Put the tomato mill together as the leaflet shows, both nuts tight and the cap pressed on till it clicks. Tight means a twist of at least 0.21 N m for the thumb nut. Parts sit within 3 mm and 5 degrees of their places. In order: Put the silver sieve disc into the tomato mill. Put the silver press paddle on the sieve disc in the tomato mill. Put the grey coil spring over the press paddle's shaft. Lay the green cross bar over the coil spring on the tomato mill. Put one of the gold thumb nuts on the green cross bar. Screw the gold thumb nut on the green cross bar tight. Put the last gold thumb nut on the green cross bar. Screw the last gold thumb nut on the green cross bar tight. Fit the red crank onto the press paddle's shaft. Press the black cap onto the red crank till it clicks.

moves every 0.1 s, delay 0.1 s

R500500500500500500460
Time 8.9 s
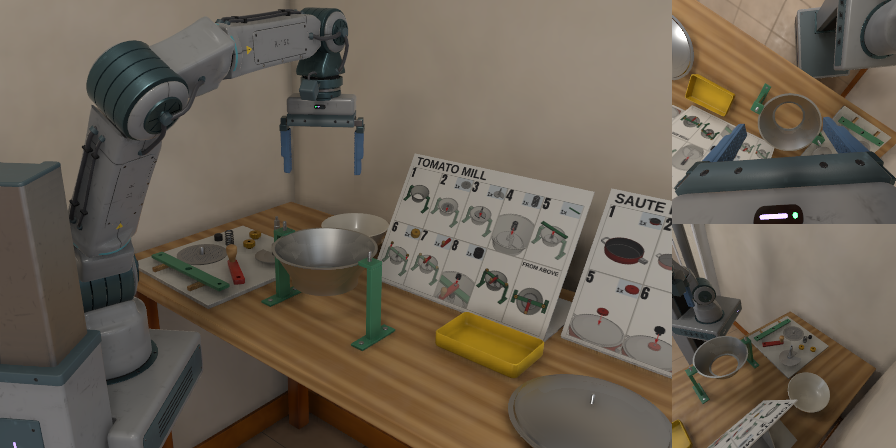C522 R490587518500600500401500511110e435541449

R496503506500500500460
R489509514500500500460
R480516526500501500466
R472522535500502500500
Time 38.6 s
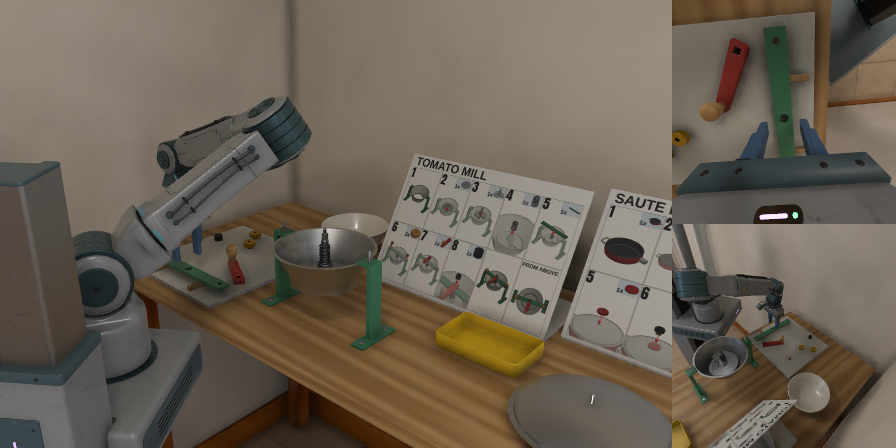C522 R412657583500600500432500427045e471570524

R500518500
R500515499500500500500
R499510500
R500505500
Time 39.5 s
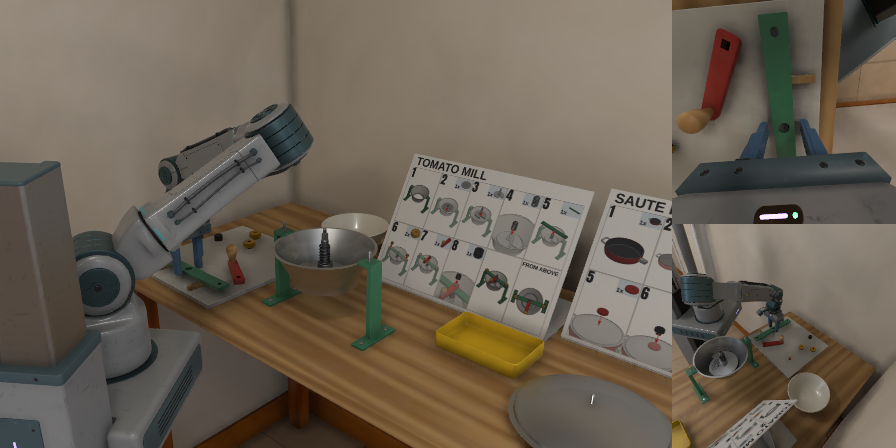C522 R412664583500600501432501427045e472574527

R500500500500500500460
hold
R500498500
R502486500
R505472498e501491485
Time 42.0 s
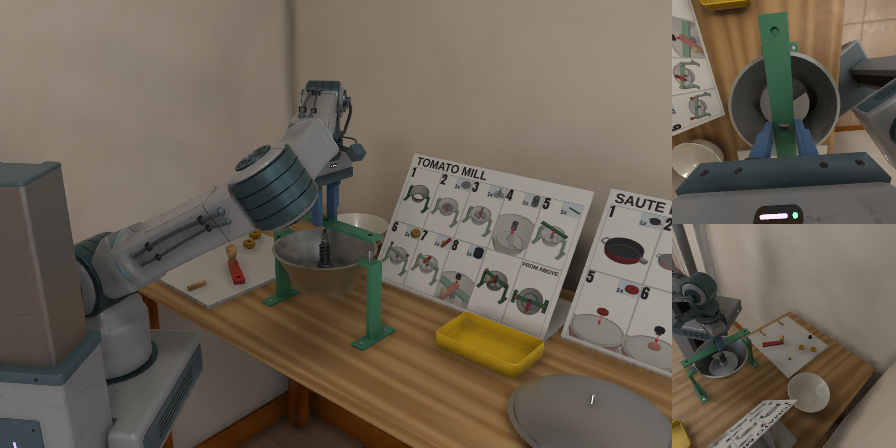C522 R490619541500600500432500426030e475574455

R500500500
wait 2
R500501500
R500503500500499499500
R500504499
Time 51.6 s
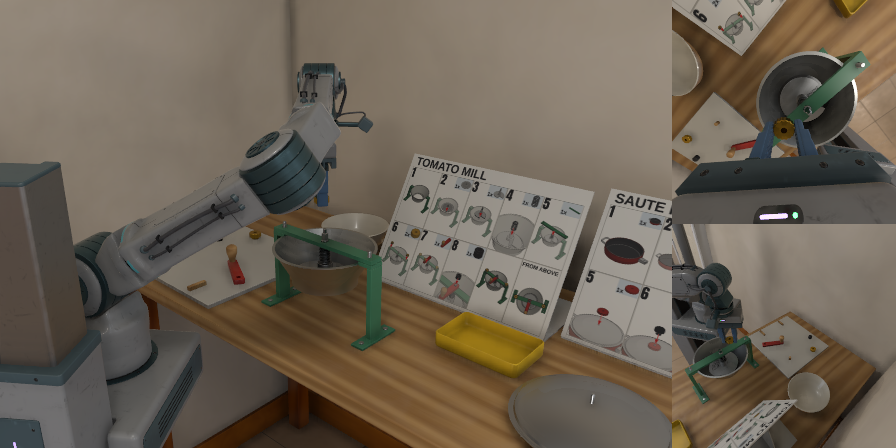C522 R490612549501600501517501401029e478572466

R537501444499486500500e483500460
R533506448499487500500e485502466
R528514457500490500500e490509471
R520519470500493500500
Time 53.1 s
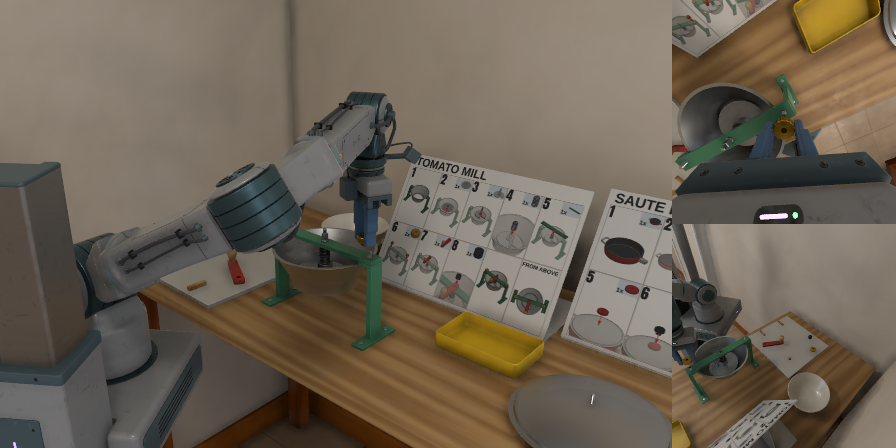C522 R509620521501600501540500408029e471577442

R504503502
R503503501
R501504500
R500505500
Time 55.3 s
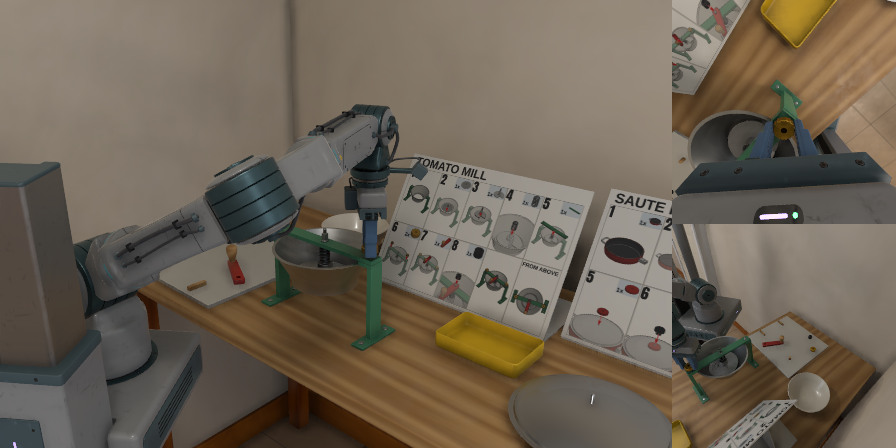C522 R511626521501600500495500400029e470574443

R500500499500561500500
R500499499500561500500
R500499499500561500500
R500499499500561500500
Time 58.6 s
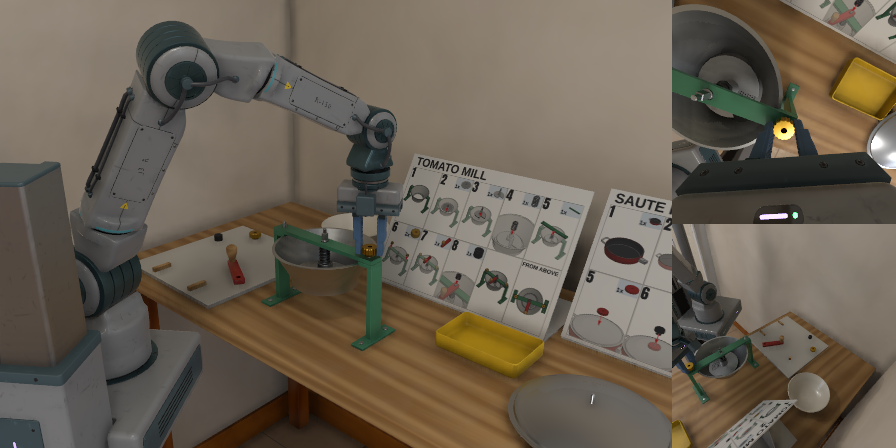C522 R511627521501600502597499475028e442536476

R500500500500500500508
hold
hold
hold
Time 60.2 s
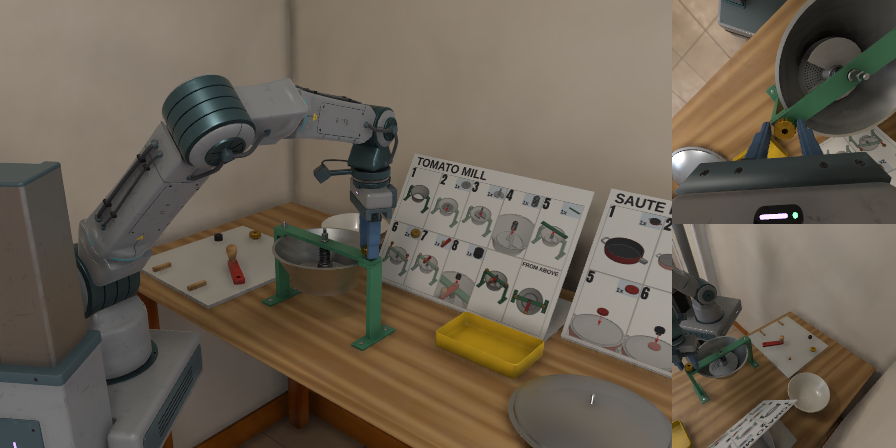C522 R511626521500600501465499594036e456552454

R500501501500440500500
R500500500500440500500
R500500501499439500500
R500501500499439500500
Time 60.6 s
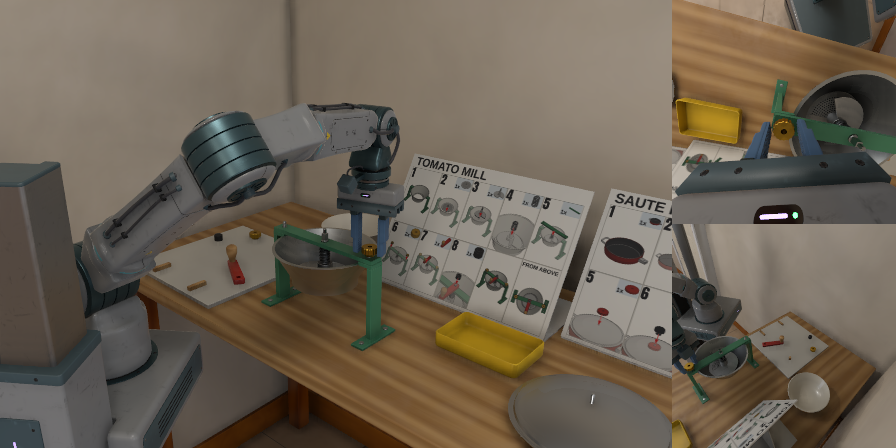C522 R511626521500600500405500532036e462561448

R500501501500440500500e515526491
R500500500500440500500
R500500500500440500500e514526494
R499500501500439500500
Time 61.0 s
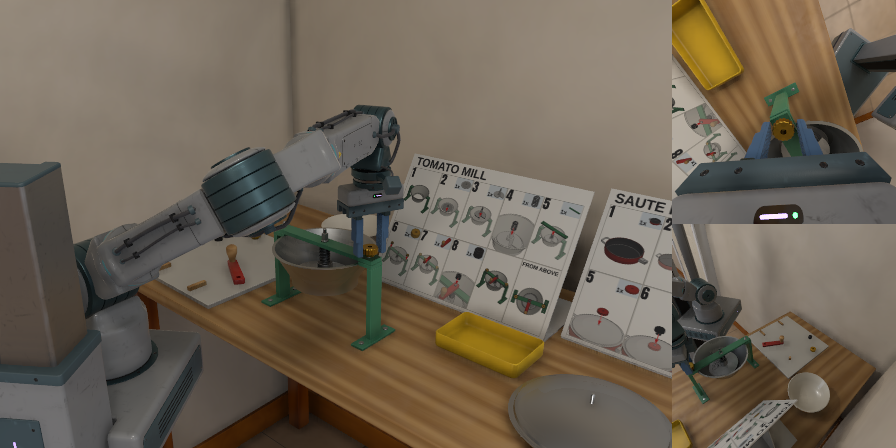C522 R511626521501600500416500446036e469572444

R500501501500439500500
R500500500500440500500e502505499
R500500500500440500500e500500499
R500499500500440500500e498497499
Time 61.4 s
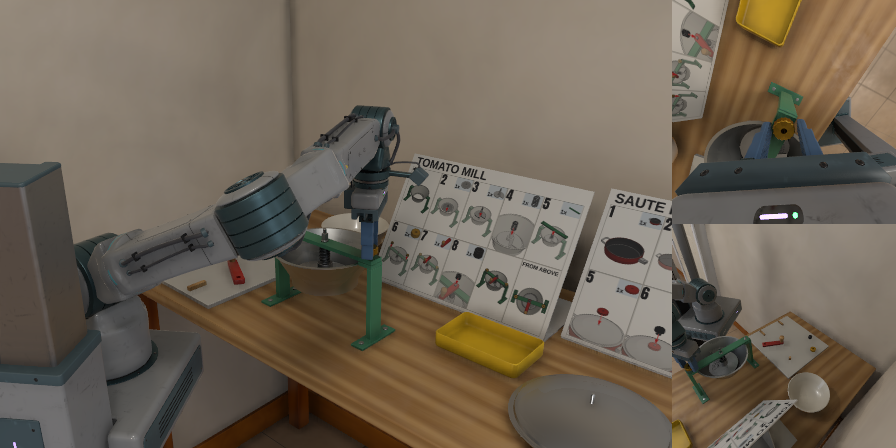C522 R511626521501600500489500401036e472579443

R500501500500454500500
R500500500500478500500
hold
hold
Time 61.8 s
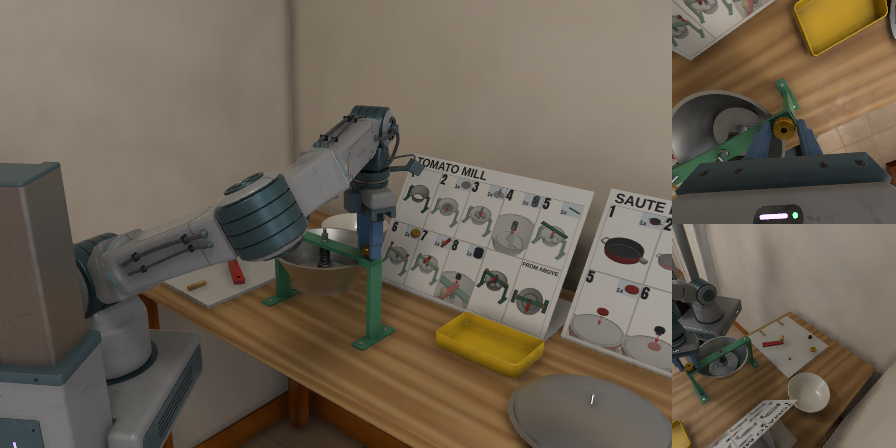C522 R511626521501600500541500409036e473580442

R500500500500501500463
hold
hold
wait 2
R500500500500515499500
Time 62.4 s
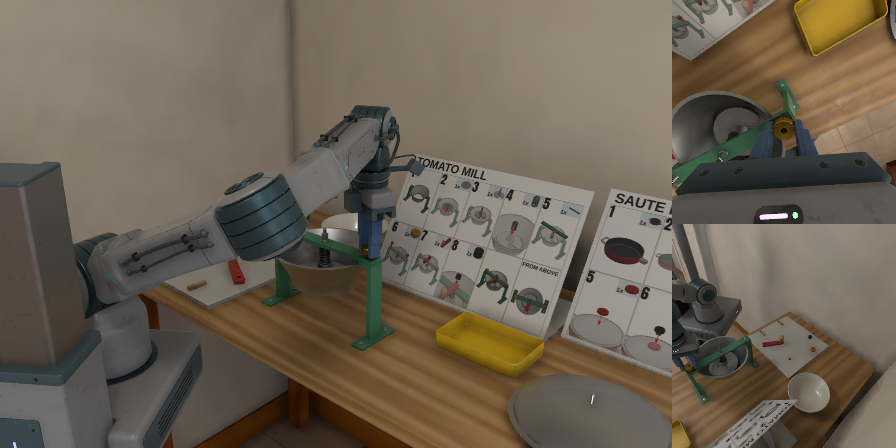C522 R511626521501600500540500408029e473580442

R500500500500539499500
R500500500500556500500
R500500499500560500500
R500500499500561500500
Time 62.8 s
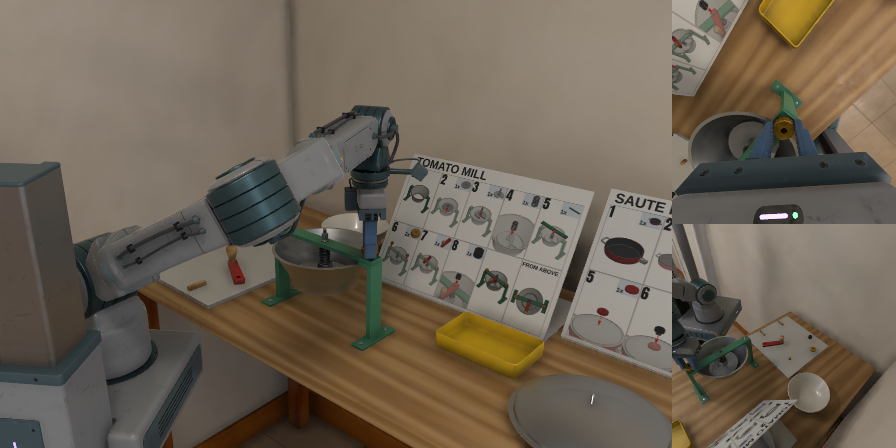C522 R511626521501600500493500400029e469574443

R500499499500561500500
R499499499500561500500
R499499499500560500500e486477511
R499499499500560500500
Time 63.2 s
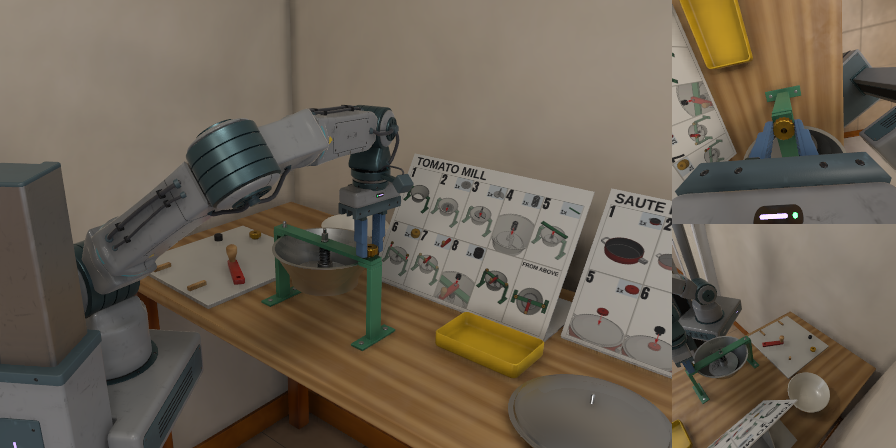C522 R511626521501600500418501443029e463562448

R499499498500561500500
R499499498500561500500
R499499498499561501500
R499499498499561501500
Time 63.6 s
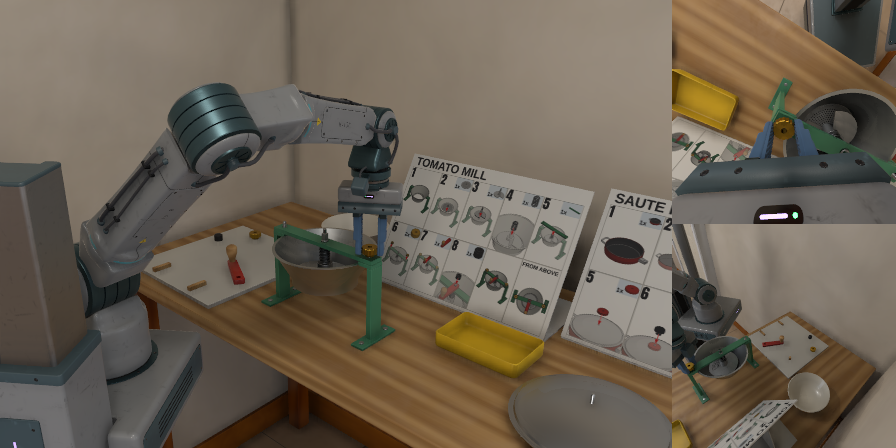C522 R511627522501600501404500528029e457553453

R499499498500561501500
R499499499500560500500
R498498499500560501500
R498498499500561501500
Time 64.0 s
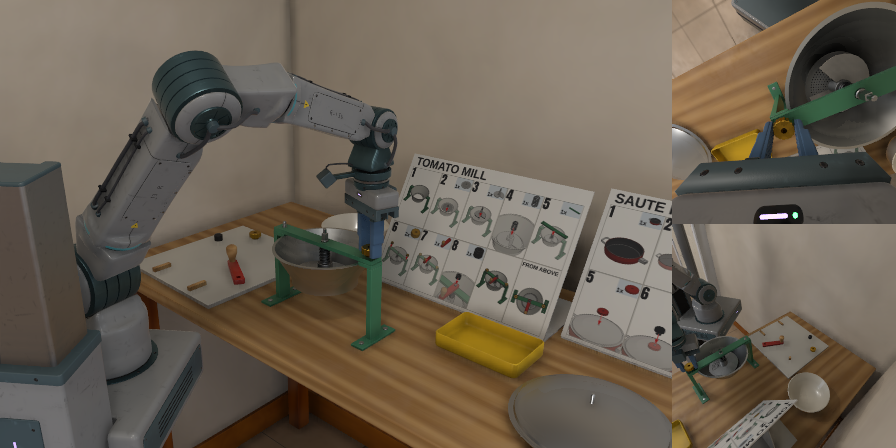C522 R511627522500600501462499592029e450544462

R498498499500561500500
R499498499500560500500
R499498499500560501500
R499498499500561500500e492493513
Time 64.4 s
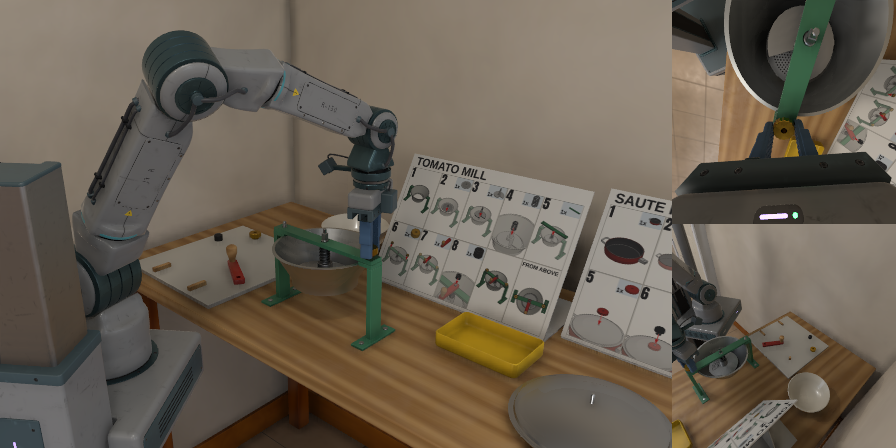C522 R511627521501600501548499588029e445539470

R499498499500561500500e494496507
R499498499500561500500e497498503
R499498499500560500500e497498502
R499498499500545500500
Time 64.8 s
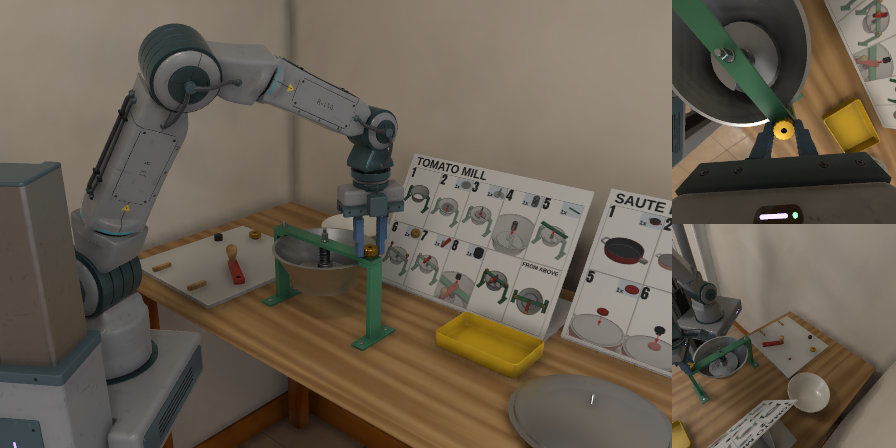C522 R511627521501600501598499517029e443537474

R499498499500521500500
hold
hold
R499498499500500500514
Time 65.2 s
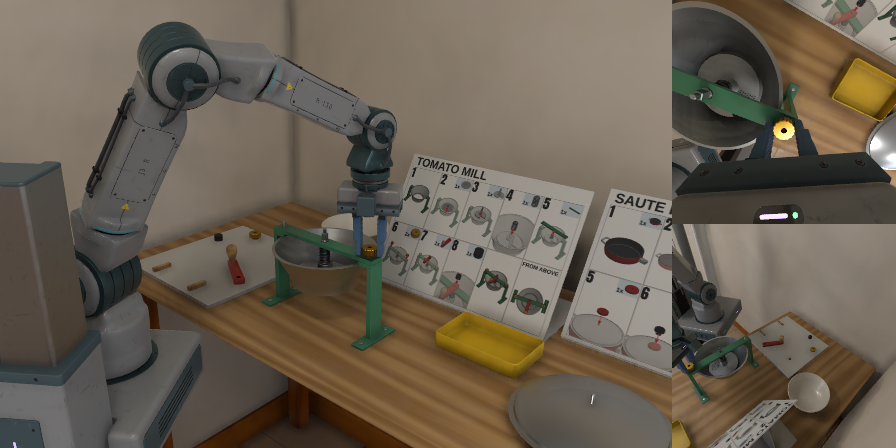C522 R511627521501600501597499477029e442537475

R499498499500500500508
hold
hold
R500500500500494500500
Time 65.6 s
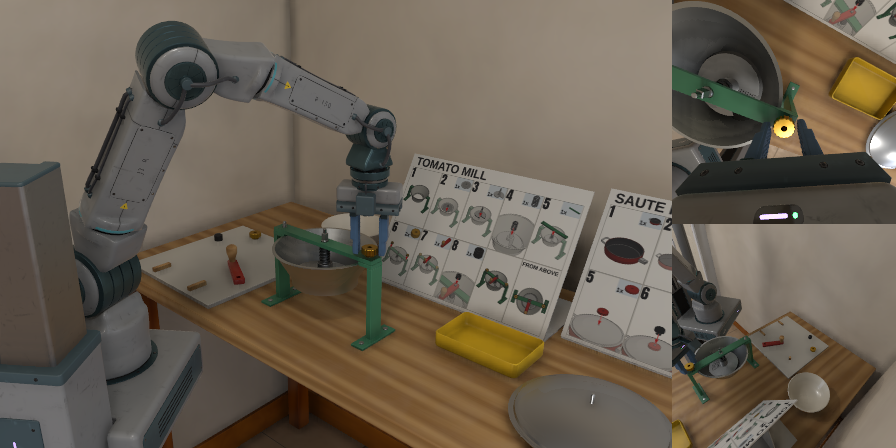C522 R511626521501600501597499476037e442536475

R500500500500472500500
R500500500500451500500
R500501500500441500500
R500500500500440500500
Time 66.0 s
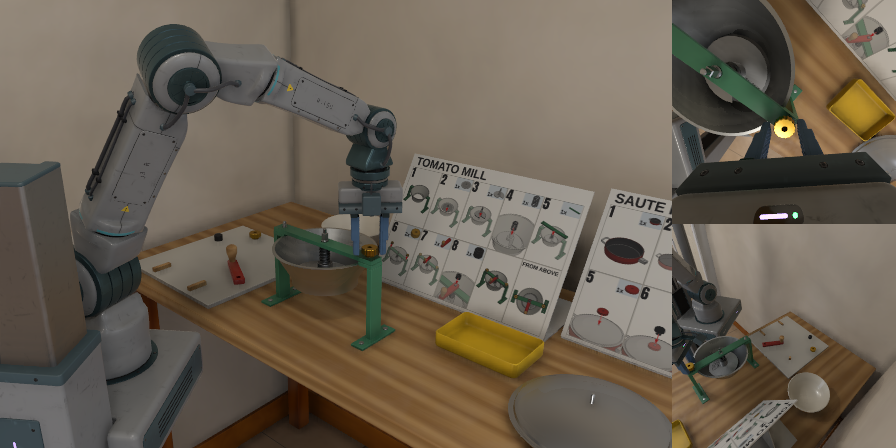C522 R511626521501600501597499525037e445539470

R500500500500439500500
R500500501500439500500
R500501500499440500500
R500501500499440500500
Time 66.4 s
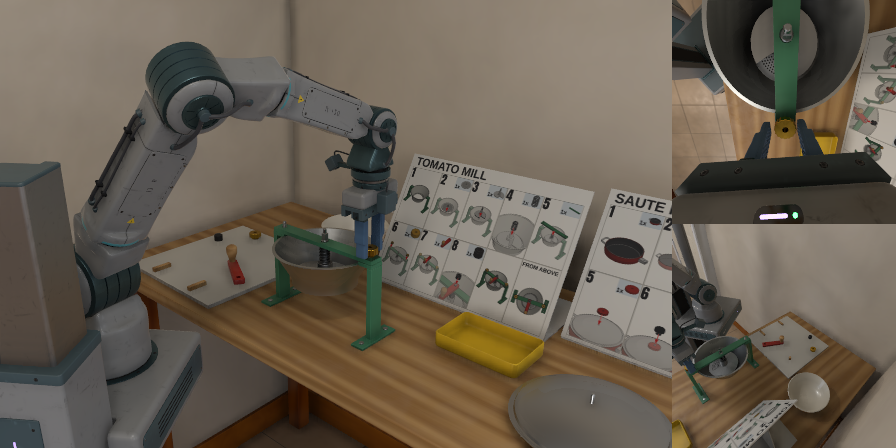C522 R511626521500600502551498586037e449543463

R500500500500440500500
R500500500500439500500
R500501500500439500500
R500501501500440500500
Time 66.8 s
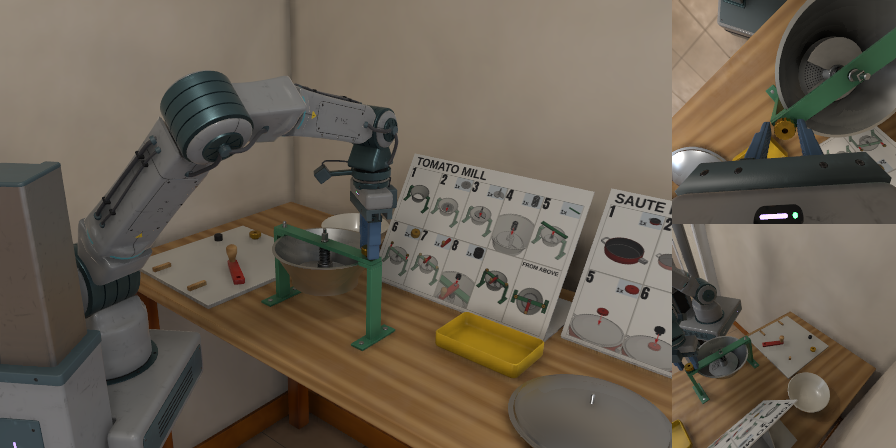C522 R511626521500600501465499594037e456552454

R500500500499440500500
R499500500499440500500e517526487
R500501501500439500500
R500501500500439500500
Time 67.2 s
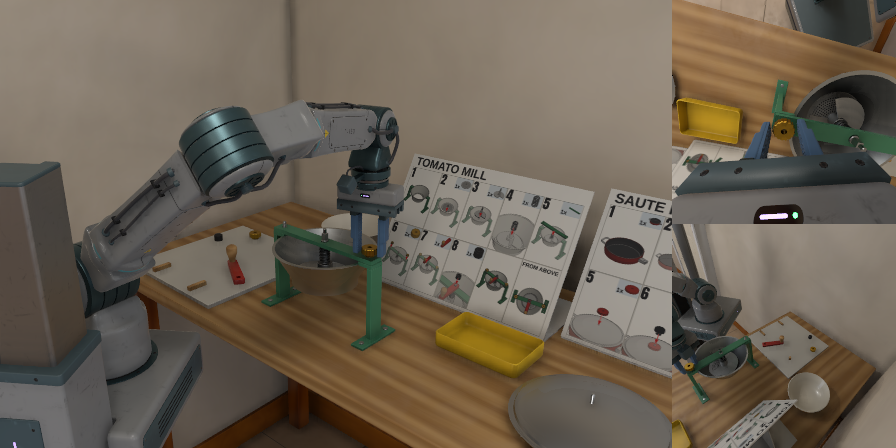C522 R511626521500600500405500532037e463562448

R500500500500440500500
R499500501499440500500e515526494
R500501501499440500500
R500501501500439500500
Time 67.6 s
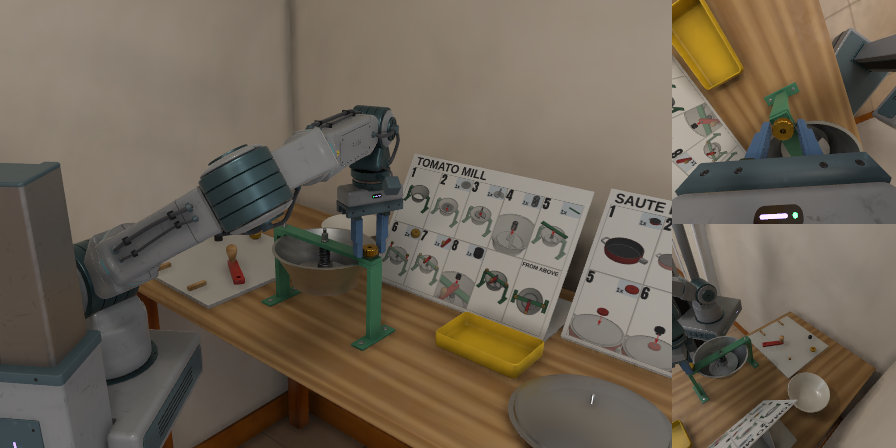C522 R511626521501600500422500437037e470575443

R500500500500439500500e506512497
R500500500500439500500e504507499
R499500500500440500500e500500500
R500500500500445500500
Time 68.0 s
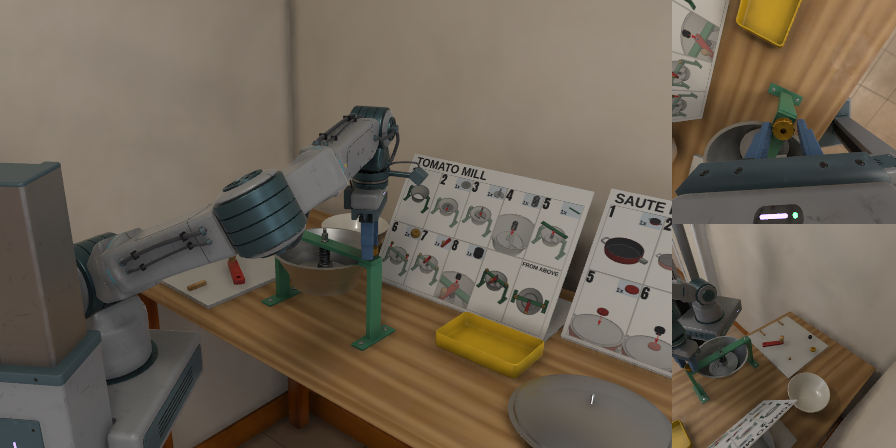C522 R511626521501600500501500400037e472579442

R500499500500467500500
R500500500500488500500
hold
hold
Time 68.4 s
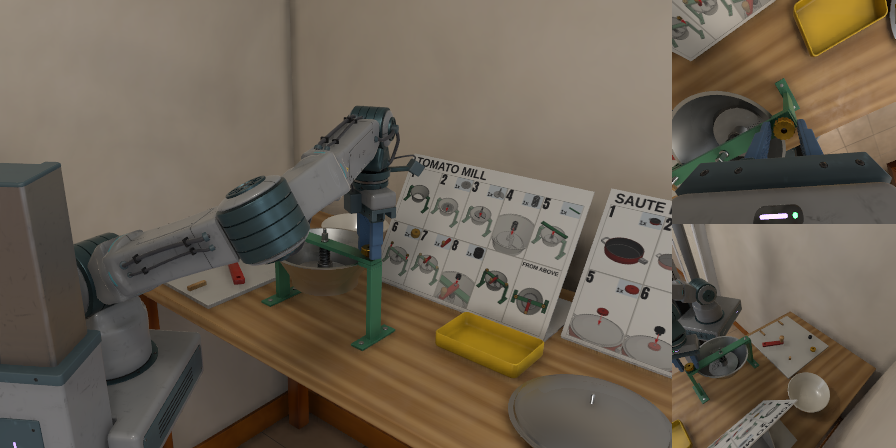C522 R511626521501600500540500409037e473581442

R500500500500501500463
hold
hold
R500500500
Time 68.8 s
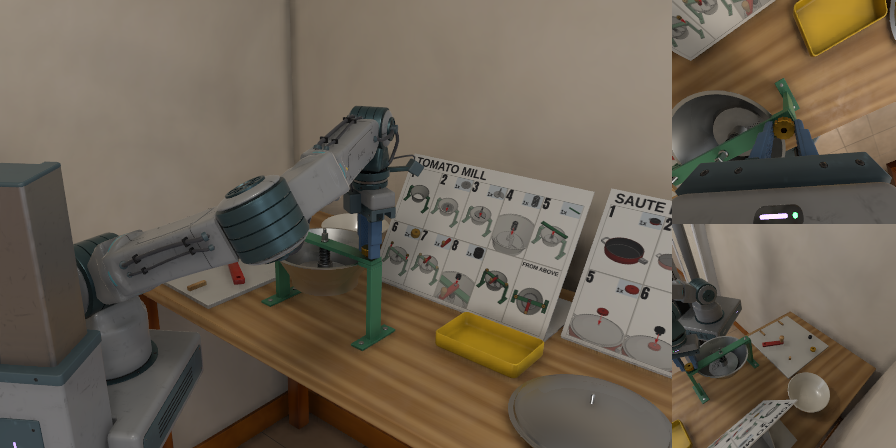C522 R511626521502600500540500408029e473581442

R500500500500505500500
R500500500500527500500
R500500500500549500500
R500500500500559500500
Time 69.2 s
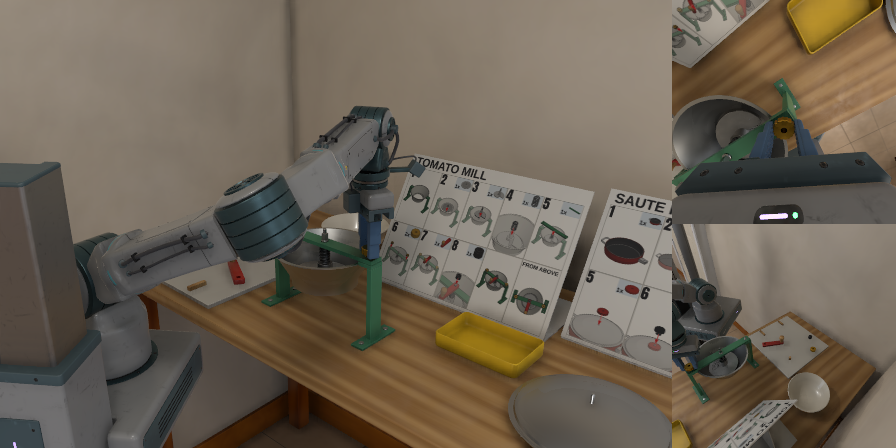C522 R511626521501600500515500401029e471576443

R500500499500560500500e488476506
R500500499500561500500
R500500499500561500500
R500500499500561500500
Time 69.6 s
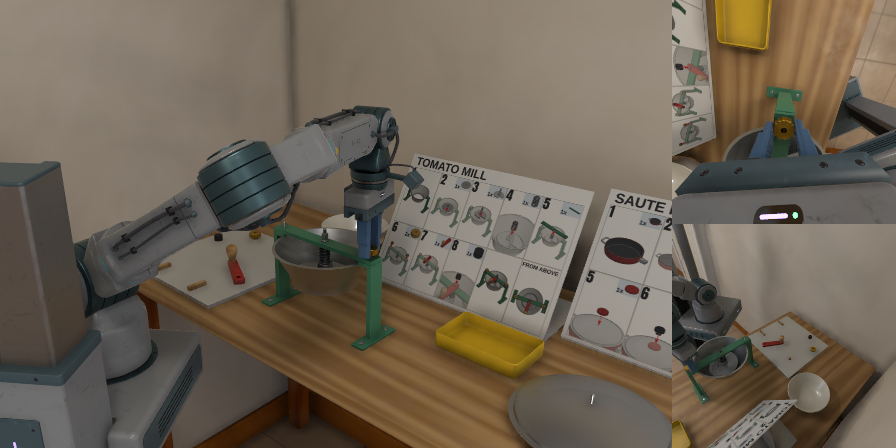C522 R511627521501600500441501419029e467568445

R500499498500561500500
R499499498500561500500e485477513
R499499498499560500500
R499499498499560500500
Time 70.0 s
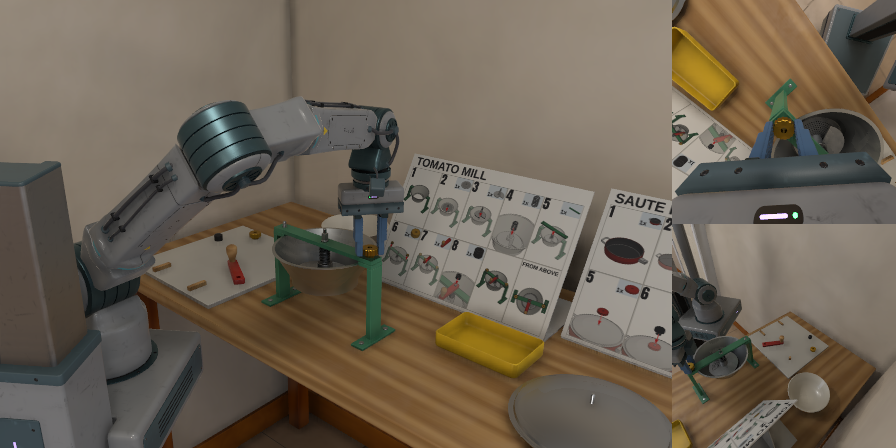C522 R511627522500600501400500506029e459555452

R499499498500561500500
R498499498500561501500
R498499498500561501500
R498499498500561501500
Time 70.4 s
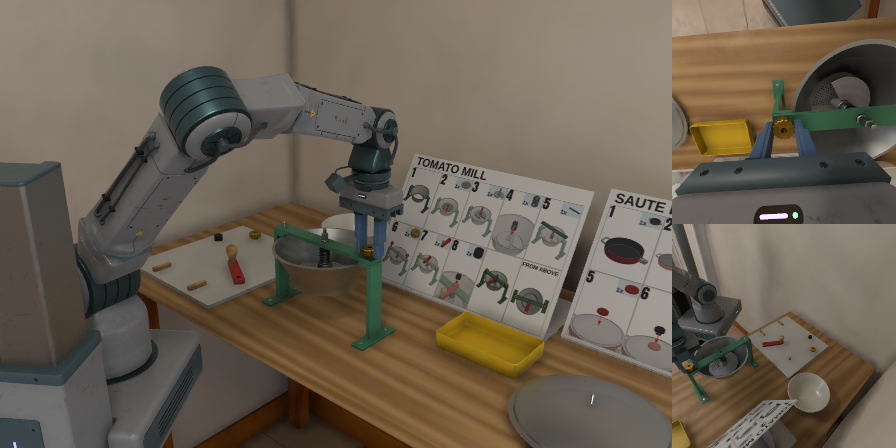C522 R511627522501600501433500575029e453548458

R498499498500560501500
R498499499500560501500
R498498499500561501500
R498498499500561501500
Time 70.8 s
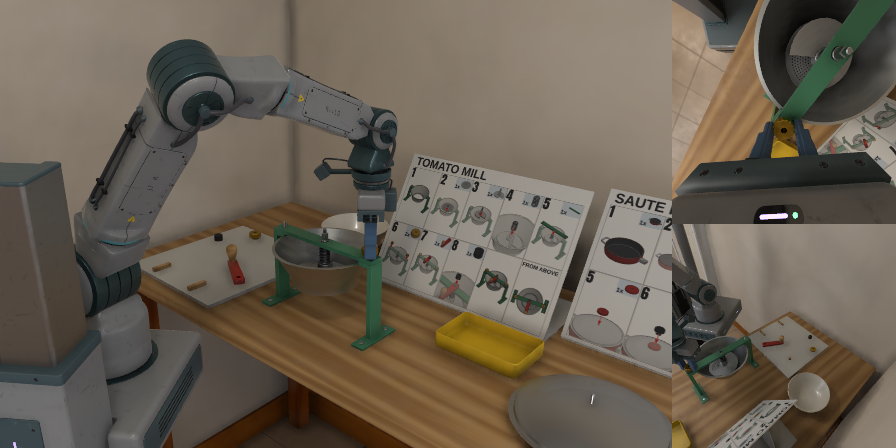C522 R511627521501600501516499599029e447541466

R498498499500560500500
R498498499500560500500e491493513
R499498499500561500500e495496507
R499498499500561500500e497498503
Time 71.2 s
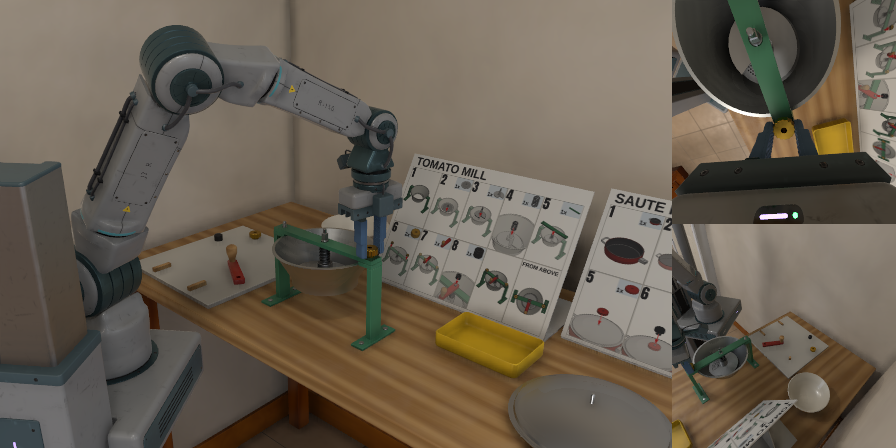C522 R511627521501600501587499549029e443538473

R499498499500555500500e499499500
R499498499500533500500
R499498499500512500500
hold
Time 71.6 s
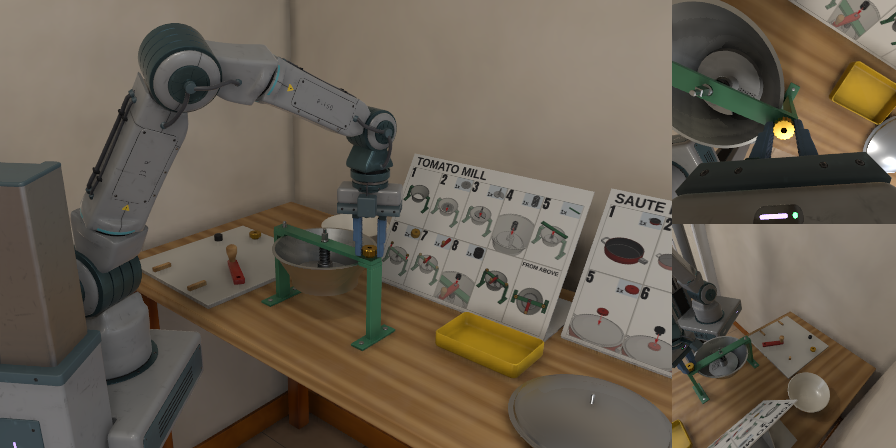C522 R511627521501600501598499478029e443537474

hold
R499498500500499500514
R499498500500499500508
hold
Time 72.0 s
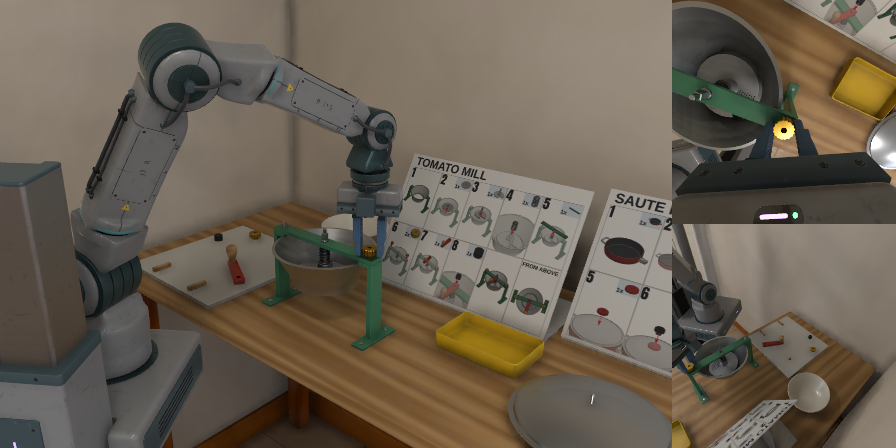C522 R511627521501600501597499476029e443537474

R500500500
R500500500500494500500
R500500500500472500500
R500500500500451500500
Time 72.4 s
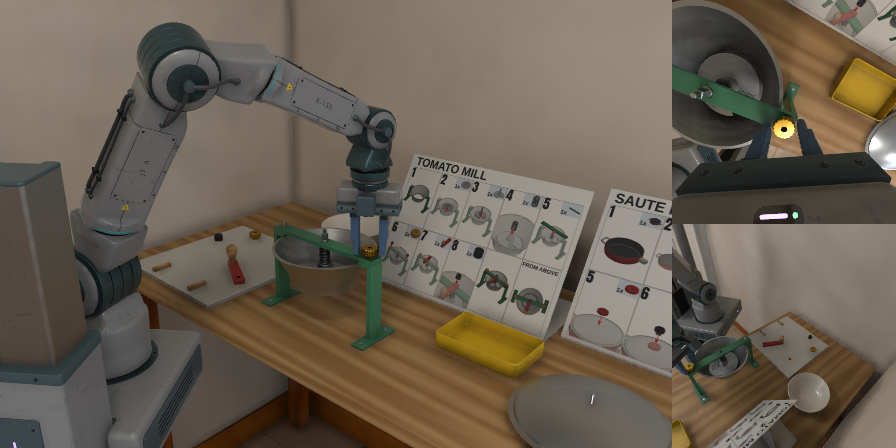C522 R511627521501600501598499480037e443537474

R500501500500441500500
R500501500500440500500
R500500500500440500500
R500500500500439500500
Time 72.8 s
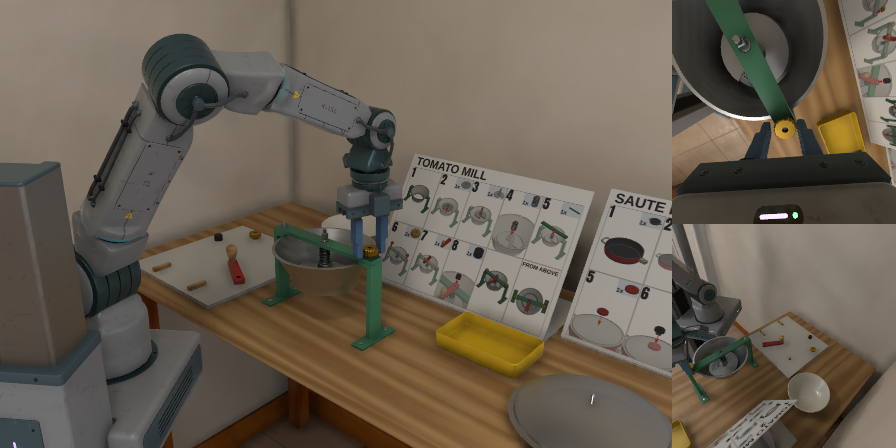C522 R511627521501600501583498555037e447541466

R500500500499439500500
R500501500499440500500
R500501500500440500500
R499500500500440501500
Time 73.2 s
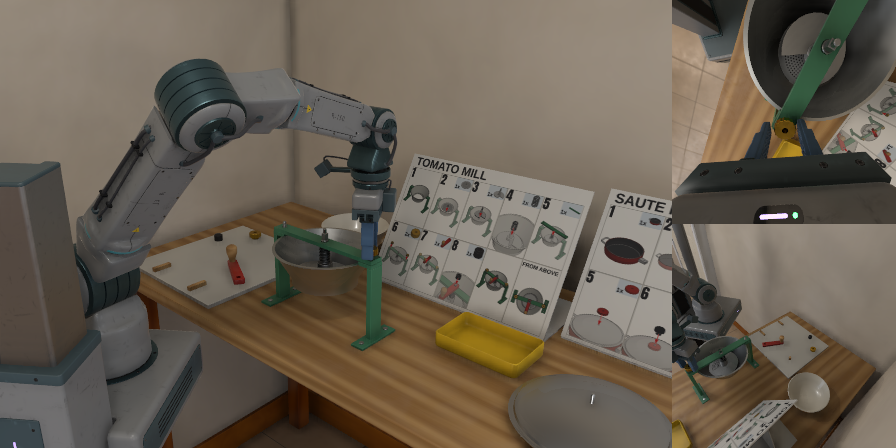C522 R511627521500600501509499600037e453548457

R499500500499439500500
R500501501499439500500
R500501500500440500500e518527485
R500500500500440500500
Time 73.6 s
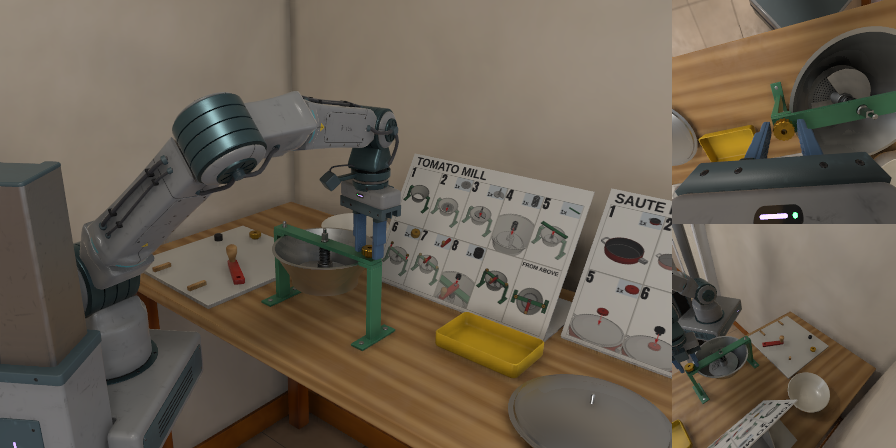C522 R511627521500600500428500569037e460558450

R500500500500440500500
R500500501500439500500e515526492
R500501500499439500500
R500501500499440500500
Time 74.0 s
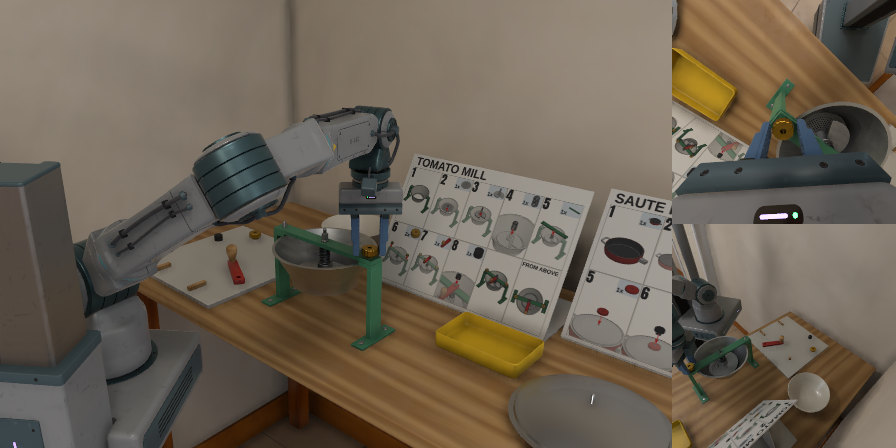C522 R511627521500600500401500487037e467569445

R500500501500440500500e514525495
R500500501500439500500e511520496
R500501500500439500500e505510498
R499500500500440500500e499500499
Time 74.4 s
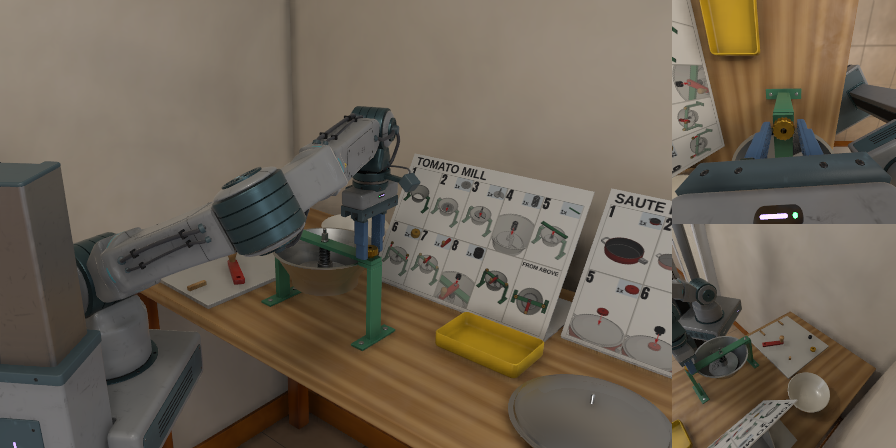C522 R511627521501600500448500415037e472579443

R500500500500440500500e500502499
R500500500500445500500e498497500
R500500500500466500500
hold
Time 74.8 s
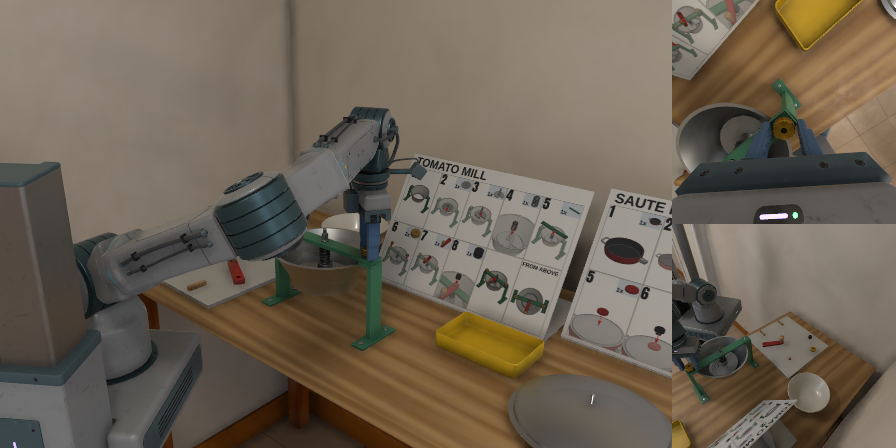C522 R511627521501600500530500405037e472579442

hold
hold
R500500500500500500463
hold
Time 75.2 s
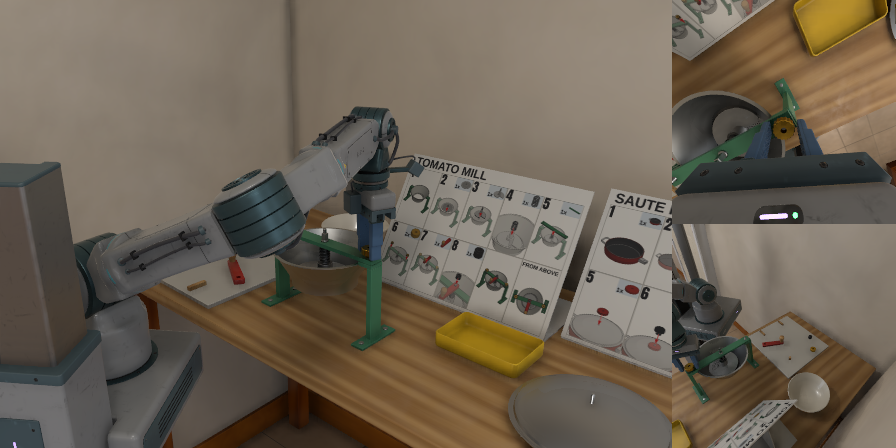C522 R511627521501600500540500408037e472579442

R500500500
hold
R500500500500506500500
R500500500500527500500
